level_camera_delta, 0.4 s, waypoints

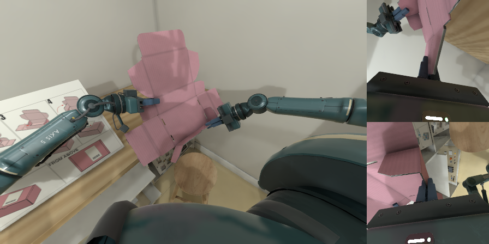R 117 384 406, -76 64 14, 49 69 -53, 3. L -109 261 415, 76 28 59, -65 27 71, 2. Base. Head -25 42. Camera 1242, 0 67 74, 100 0 0

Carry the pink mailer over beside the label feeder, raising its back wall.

R514456464473507478497 L511501487509508508498 B500500500
